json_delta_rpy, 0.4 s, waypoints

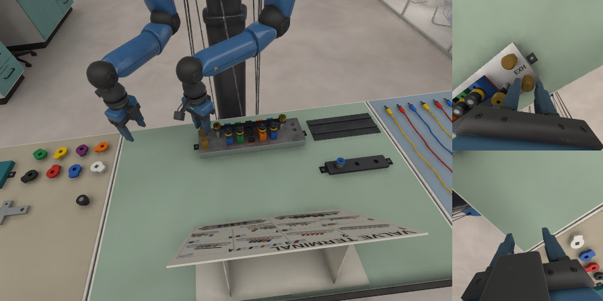R 337 -328 87, 0 0 -100, 92 -40 0, 60. L 326 -95 74, 0 0 -100, -65 -76 0, 31. Base. Camera 870 23 659, -60 -5 -80, 1 100 -7

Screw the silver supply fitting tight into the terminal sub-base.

{"right": {"position": {"x": 0.0, "y": 0.1, "z": 0.2}, "rotation": {"roll": 0.0, "pitch": 0.0, "yaw": 0.1}}, "left": {"position": {"x": 9.2, "y": 26.0, "z": 79.7}, "rotation": {"roll": -0.2, "pitch": -0.1, "yaw": 27.0}, "grip": 0.44}}
